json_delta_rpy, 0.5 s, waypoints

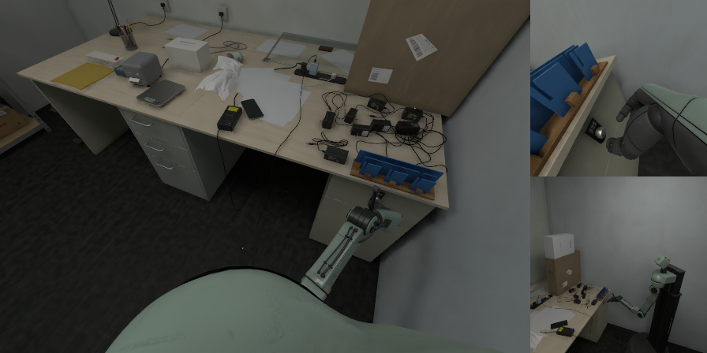R 386 -587 100, 67 -40 -63, -64 -74 -21, 23, tips 20 27 149, 20 85 150, 8 53 90, -14 48 80. Base. Head -18 52. Camera 102 -24 858, 59 -19 -79, -31 -95 0

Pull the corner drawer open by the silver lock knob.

{"arm": {"position": {"x": 38.3, "y": -26.2, "z": -19.8}, "rotation": {"roll": 0.0, "pitch": 0.1, "yaw": -0.5}, "thumb": {"thumb_x": 0.0, "thumb_y": 1.0, "thumb_z": 0.0}, "index": {"index_x": -0.4, "index_y": 0.7, "index_z": 0.0}, "middle": {"middle_x": -0.1, "middle_y": -0.9, "middle_z": -0.2}, "ring": {"ring_x": -0.3, "ring_y": 0.0, "ring_z": -0.4}}, "base": {"forward": -0.2, "left": 0.0, "turn_left": 0.0}}
